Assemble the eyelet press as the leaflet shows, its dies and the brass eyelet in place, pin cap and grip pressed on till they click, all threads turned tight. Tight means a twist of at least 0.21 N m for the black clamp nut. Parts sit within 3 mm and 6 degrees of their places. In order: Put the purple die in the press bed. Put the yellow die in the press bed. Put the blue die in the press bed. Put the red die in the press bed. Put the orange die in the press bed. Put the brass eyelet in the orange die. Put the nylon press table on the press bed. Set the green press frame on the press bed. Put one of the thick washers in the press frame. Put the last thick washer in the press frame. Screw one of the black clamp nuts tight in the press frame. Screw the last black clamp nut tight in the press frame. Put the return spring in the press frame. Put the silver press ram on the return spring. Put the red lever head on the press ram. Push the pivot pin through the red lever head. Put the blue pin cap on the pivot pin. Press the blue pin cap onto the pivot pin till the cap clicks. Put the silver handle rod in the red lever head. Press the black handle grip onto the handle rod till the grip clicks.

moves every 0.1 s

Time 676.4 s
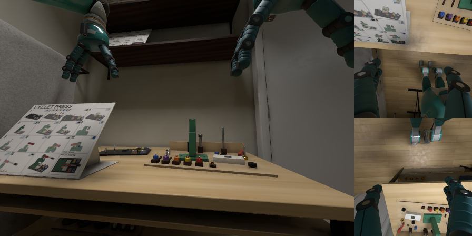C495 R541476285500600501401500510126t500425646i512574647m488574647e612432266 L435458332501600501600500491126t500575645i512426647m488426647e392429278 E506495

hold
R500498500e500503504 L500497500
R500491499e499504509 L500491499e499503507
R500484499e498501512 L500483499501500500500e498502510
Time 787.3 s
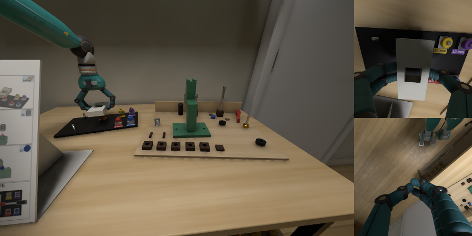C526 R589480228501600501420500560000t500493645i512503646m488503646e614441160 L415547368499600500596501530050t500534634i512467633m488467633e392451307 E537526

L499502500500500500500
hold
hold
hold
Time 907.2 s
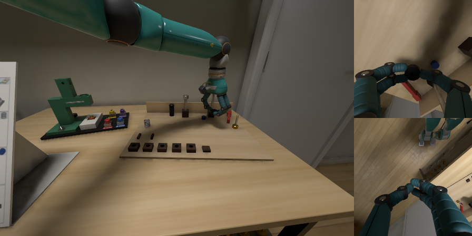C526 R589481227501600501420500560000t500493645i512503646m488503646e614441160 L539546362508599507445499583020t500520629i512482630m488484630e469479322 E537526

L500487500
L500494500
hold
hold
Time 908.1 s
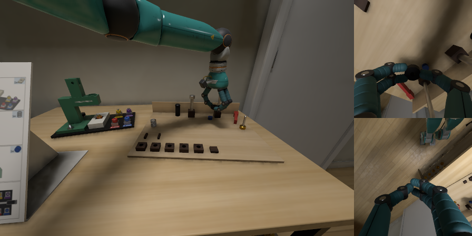C526 R589481228500600501420500560000t500493645i512503646m488503646e613441160 L538542362508599507445499583020t500520629i512482630m488484630e468477322 E537526

B484519530
L500500500 B490512519
hold
hold
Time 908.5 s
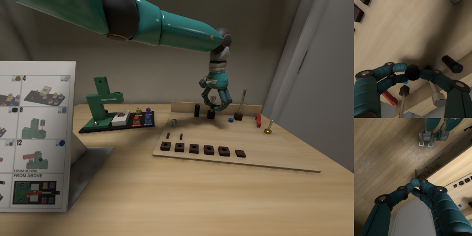C526 R589480227501600501420500560000t500493645i512503646m488503646e614441160 L539542362509599507445500583020t500520629i512482630m488484630e469477322 E537526

hold
hold
hold
hold
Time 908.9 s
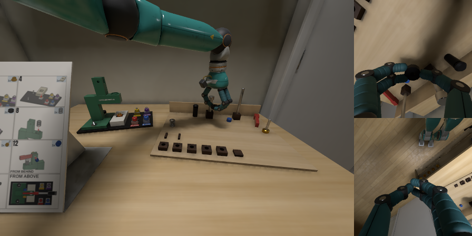C526 R589481227501600501420500560000t500493645i512503646m488503646e614441160 L539542362509599507445499583020t500520629i512482630m488484630e469477322 E537526

hold
L492500499500498500500
L480500499500495500500
L465501499500492500500
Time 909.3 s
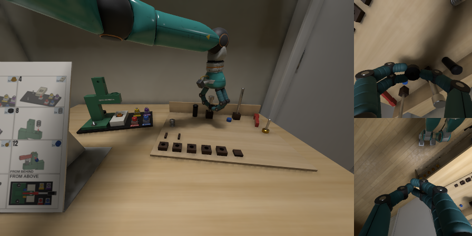C526 R589481227501600501420500560000t500493645i512503646m488503646e613441160 L535542362508599507442499581020t500520629i512482630m488484630e464477324 E537526

L455501498499490500500
L449501498499488501500
L448501497499488501500i500508496m500504499
L448502497499488500500
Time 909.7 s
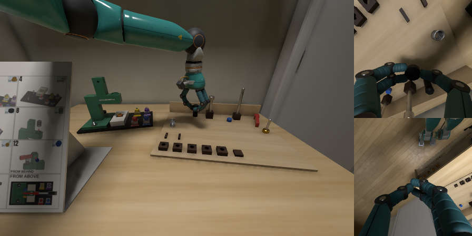C526 R589481227501600501420500560000t500493645i512503646m488503646e614441160 L514543361507599508429499571020t500520629i512482630m488484630e442475327 E537526

L448501498499488500500
L448501498499488501500
L448502497499488501500
L448502497499488500500
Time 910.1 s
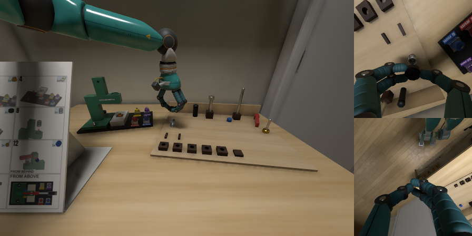C526 R589481227500600501420500560000t500493645i512503646m488503646e614441160 L492543360505600508418499557020t500520629i512482630m488484630e422472324 E537526

L448501497499488500500
L448501497499488500500
L448501498499488501500
L448501498500488501500
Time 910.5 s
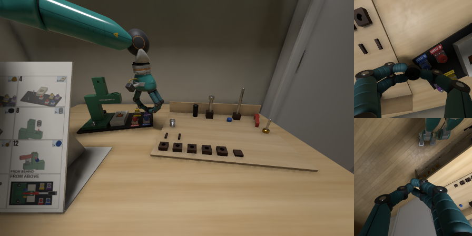C526 R589481227501600501420500560000t500493645i512503646m488503646e614441160 L469544359503600508409500541020t500520629i512482630m488484630e405466318 E537526

L449501497500488500500
L448501497500488500500
L448501498499488500500
L448502498499488500500
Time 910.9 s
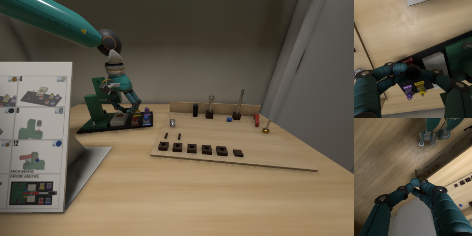C526 R589481227501600501420500560000t500493645i512503646m488503646e614441160 L446544358502600509403500524020t500520629i512482630m488484630e392457309 E537526

L448502497500488501500
L448501497500488501500
L449502497500488500500
L454506498501489500500
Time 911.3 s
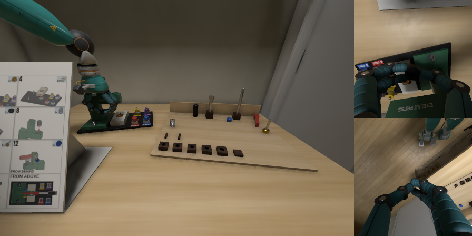C526 R589481227501600501420500560000t500493645i512503646m488503646e614441160 L424545356500600509400500506020t500520629i512482630m488484630e385448301 E537526

L461511498501491500500
L477514499500495500500
L491514500
L499509500
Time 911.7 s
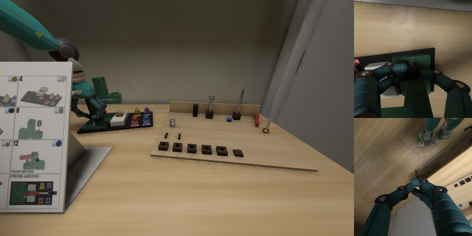C526 R589481227501600501420500560000t500493645i512503646m488503646e614441160 L413551356500600509400500497020t500520629i512482630m488484630e384447299 E537526

L500503499500500501500
hold
hold
hold
hold
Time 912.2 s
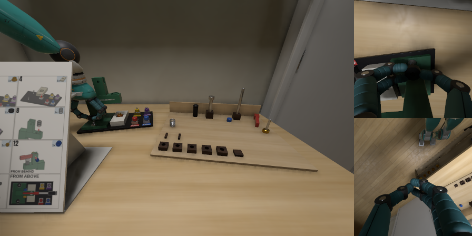C526 R589481227501600501420500560000t500493645i512503646m488503646e614441160 L413551356499600509400499497020t500520629i512482630m488484630e384448299 E537526

L501502500
L501505500
L500506500
L500506500
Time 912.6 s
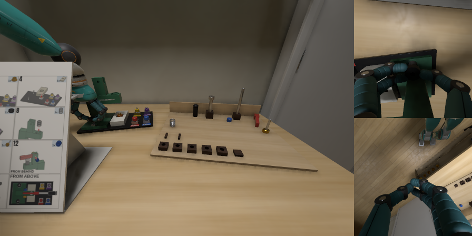C526 R589481227501600501420500560000t500493645i512503646m488503646e614441160 L413553356499600509400499497020t500520629i512482630m488484630e385449300 E537526

L500506500
L500506500t500494499m500505498
L500506500
L500505500
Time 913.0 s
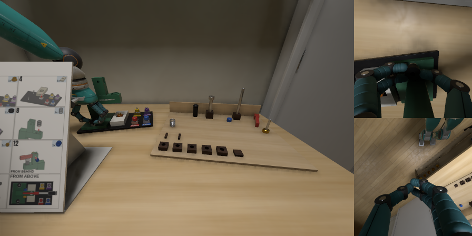C526 R589481227501600501420500560000t500493645i512503646m488503646e614441160 L413556356499600509400499497020t500520630i512482630m488484630e385450301 E537526

L499503500
L500500500
hold
hold
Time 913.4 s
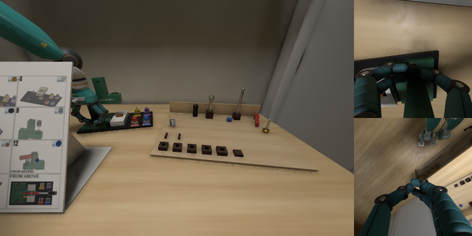C526 R589481227501600501420500560000t500493645i512503646m488503646e614441160 L413556356499600509400499497020t500520630i512482630m488484630e385450301 E537526

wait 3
Lt500495498i500505498m500503499
L499500500t500499499i500502499m500501499
Lt500501500i500499500m500499500
Lt500502500i500498500m500498500
Lt500503500i500497500m500497500
hold
hold
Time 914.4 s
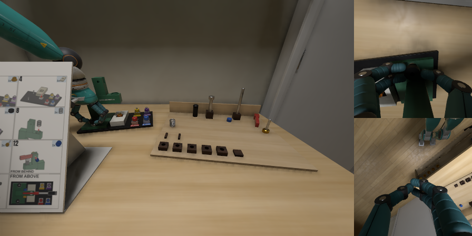C526 R589481227501600501420500560000t500493645i512503646m488503646e614441160 L413556356499600509400499497026t500523630i512479630m488481631e385450301 E537526

hold
L502500500
L506500500500500499500m500498500
L510501502501499499500
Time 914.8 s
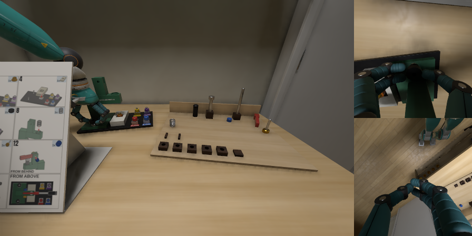C526 R589481227501600501420500560000t500493645i512503646m488503646e614441160 L414556356499600509400499497029t500525630i512478630m488479631e385450301 E537526

L510501509505499499500t500499500
L506501515508500499500
L492500511506501500500t500495499
L479500502
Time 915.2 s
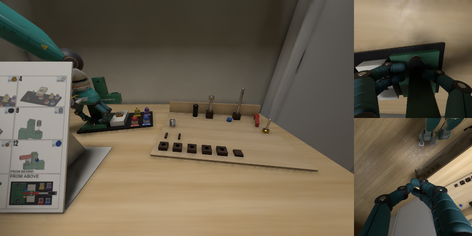C526 R589481227501600501420500560000t500493645i512503646m488503646e614441160 L413556360499598517400500497028t500523630i512478630m488478631e385451301 E537526

L481500491496500500500
L489500482491500500500t500500499
L495502477489500500500t500501500i500507498
L501501479489500500500i500510497
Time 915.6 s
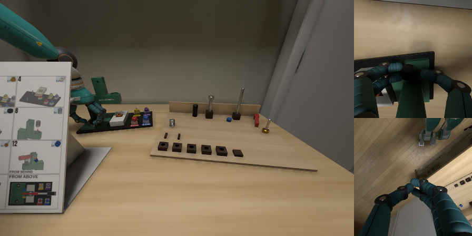C526 R589481227501600501420500560000t500493645i512503646m488503646e613441160 L411556354501600506400501497032t500523629i512475631m488472632e384449299 E537526

L512502485i500508497
L521502496498500501500i500502499m500508498
L515500509504500501500i500499500
L503500516508500500500i500498501m500501500
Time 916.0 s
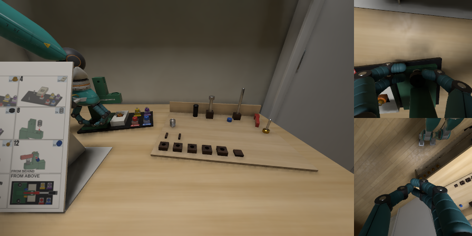C526 R589481227501600501420500560000t500493645i512503646m488503646e614441160 L416556353499600506400499496029t500525630i512479630m488479630e385451301 E537526

L502500522511501499500
L503500522510501499500t500496499
L492500514506501500500
L479500502t500495498
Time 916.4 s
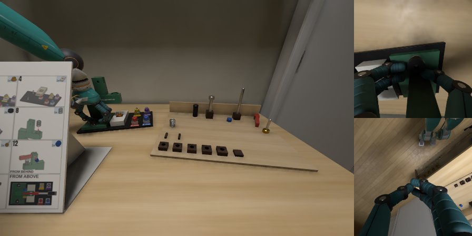C526 R589481227501600501420500560000t500493645i512503646m488503646e614441160 L413556360499599517400500497028t500523630i512478630m488478631e385451301 E537526

L480500490496500500500t500498499
L490500482491500500500
L495502478489500500500t500501501i500507498
L501501479490500500500i500510497
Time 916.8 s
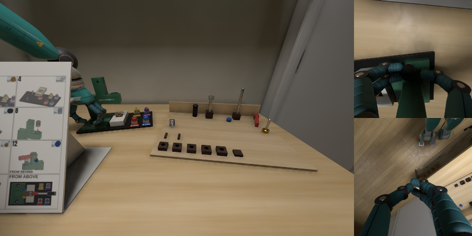C526 R589481227501600501420500560000t500493645i512503646m488503646e613441160 L411556354501600506400501497032t500523629i512475631m488472632e384449299 E537526

L512502485493500501500i500508497
L521502495498500501500i500503499m500507498
L515500509504500500500i500499500m500505498
L503500517508500500500i500498501m500501500
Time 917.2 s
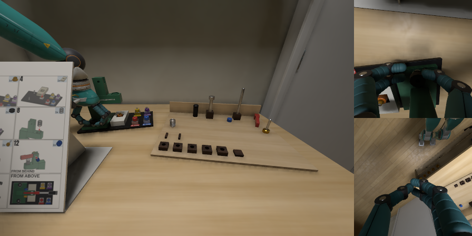C526 R589481227501600501420500560000t500493645i512503646m488503646e614441160 L416556353499600506400499496029t500525630i512480630m488479630e385451301 E537526

L502500522511501500500t500498499
L503500521510501500500
L492500513506501499500t500495498
L479500503t500495498
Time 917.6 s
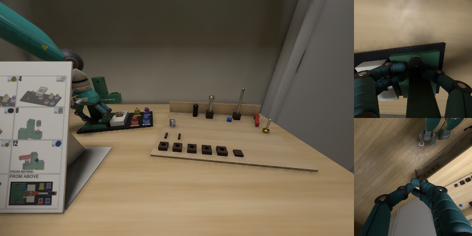C526 R589481227501600501420500560000t500493645i512503646m488503646e613441160 L413556360500599517400500497028t500523630i512478631m488478631e385451301 E537526

L480499491496500500500
L489500482491500501500t500501500
L495502477489500501500i500507498
L501501479490500500500i500510497
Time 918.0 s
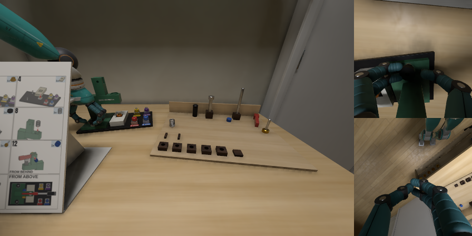C526 R589481227501600501420500560000t500493645i512503646m488503646e613441160 L411556354500600506400501497032t500523629i512475632m488472632e384449300 E537526

L513502485493500500500i500508496m500505498
L521502495498500501500i500503499m500508498
L515500509504500500500i500499500
L503500517508500500500i500498501m500501500
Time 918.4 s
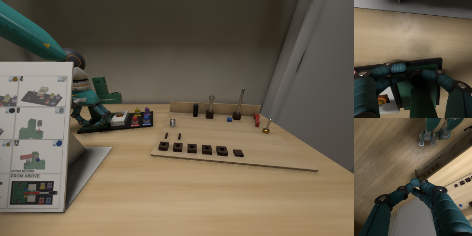C526 R589481227501600501420500560000t500493645i512503646m488503646e614441160 L416556353499600506400499496029t500526630i512479630m488479630e385451301 E537526

L502500522511501500500t500498500
L503500521510501500500
L491501513506500499500t500494498m500499500
L479500503t500494498
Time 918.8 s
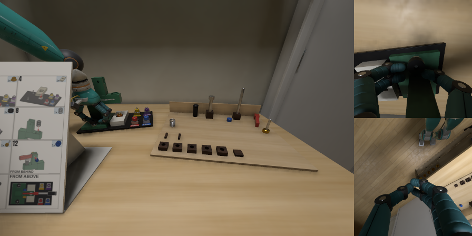C526 R589481227501600501420500560000t500493645i512503646m488503646e613441160 L413557360500599517400500496028t500523629i512478630m488478631e385451301 E537526

L481499491496500500500t500497499
L490500482491500500500t500500501
L495501477489500501500t500501501i500507498
L501501479490501501500i500509497
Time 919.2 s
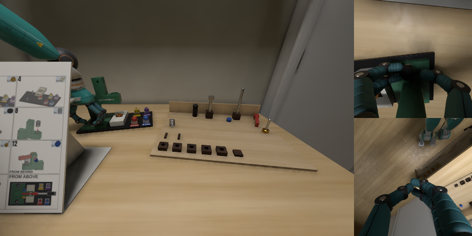C526 R589481227501600501420500560000t500493645i512503646m488503646e613441160 L411556354500600506400500496031t500522630i512476631m488472632e384450299 E537526

L512502485t500501500i500508498
L521502496i500502499m500508498
L515500509504500500500
L503500517508500500500i500498501m500501500
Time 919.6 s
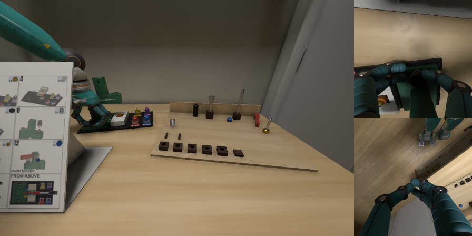C526 R589481227501600501420500560000t500493645i512503646m488503646e614441160 L416557353499600506400499497029t500525630i512479630m488479630e385452301 E537526

L502499522511500499500
L503500522510500499500
L492501514506501500500t500495498
L479500503502501500500t500494498
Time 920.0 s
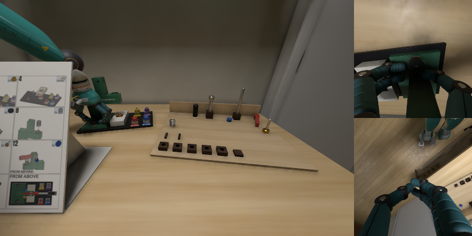C526 R589481227501600501420500560000t500493645i512503646m488503646e614441160 L413557360500599517400500497028t500524630i512478631m488478631e385452301 E537526

L480499491496500500500t500497499
L490500482491500500500t500500501i500502499
L495501477489500501500t500501500i500507497
L498501478490500501500i500510496
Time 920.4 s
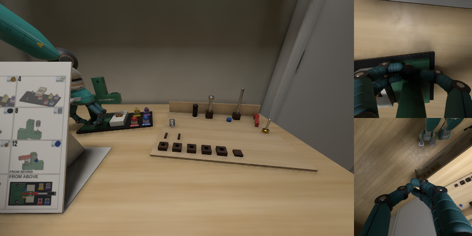C526 R589481227501600501420500560000t500493645i512503646m488503646e613441160 L411556354500600506400500497032t500522629i512475631m488472632e384450299 E537526

L497502484493500500500t500501500i500508497
L496502492i500503499m500508498
Li500499500m500510497
L496501499499500501500i500498501m500511497
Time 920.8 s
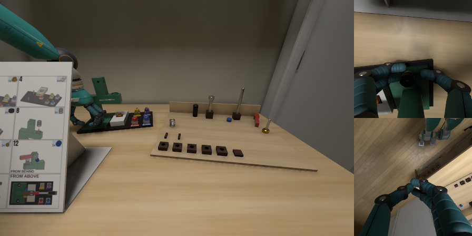C526 R589481227501600501420500560000t500493645i512503646m488503646e613441160 L411556351501600502400501497030t500523630i512479630m488471632e384449300 E537526

L496501499m500512497
Lm500513496
L499501499m500514496
L511501500m500514495
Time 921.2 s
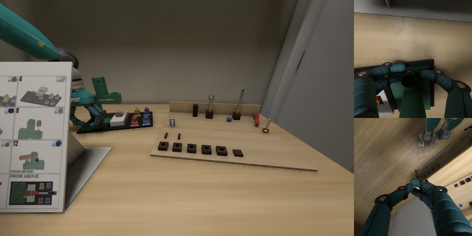C526 R589481227501600501420500560000t500493645i512503646m488503646e613441160 L412556351500600502400500497029t500523630i512478630m488476631e384450300 E537526

L519501503501499501500m500514495
L513501510505500500500
L503501516508500500500m500498501
L503500522511500500500m500493503
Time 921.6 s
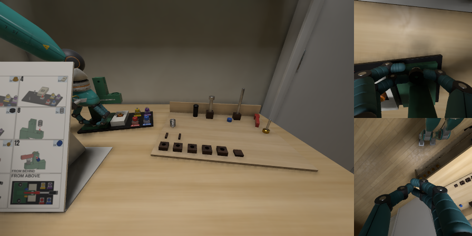C526 R589481227501600501420500560000t500493645i512503646m488503646e614441160 L415557356499600510400499496028t500527631i512478630m488485628e385452301 E537526

L503500522510500499500t500496499m500492503
L491500513506501499500t500494498
L479500502t500494498
L481499491496500500500t500498499
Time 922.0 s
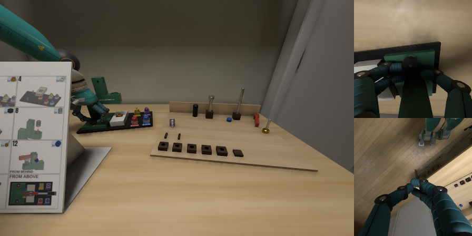C526 R589481227501600501420500560000t500493645i512503646m488503646e613441160 L411556360500599517400501497028t500522629i512474632m488478630e384451300 E537526

L490500482491500500500t500501500
L495502477489500501500i500507497
L501501479490500501500i500510497
L513502485493500501500i500508497m500505499
